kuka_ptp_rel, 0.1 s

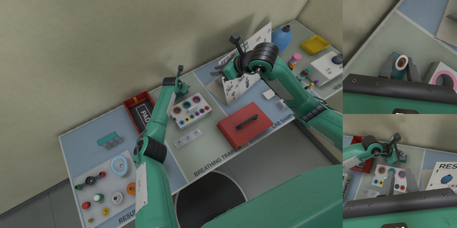R joints 31 30 -26 124 -142 92 17, 582 -165 336, 58 30 -76, 46 -89 0, 25. L joints 49 -3 -56 41 -125 47 -29, 739 -97 53, 31 -49 -81, -84 -53 0, 28. Torso joints 819. Base. Camera 234 160 895, 39 -12 -91, -40 -92 -5

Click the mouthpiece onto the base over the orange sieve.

R: PTP_REL {A1 0.10, A2 -0.04, A3 -0.01, A4 -0.03, A5 0.03, A6 0.08, A7 0.02}
L: PTP_REL {A1 0.03, A2 -0.02, A3 0.01, A4 -0.06, A5 0.03, A6 0.01, A7 -0.03}
L: GRIP(17.9)
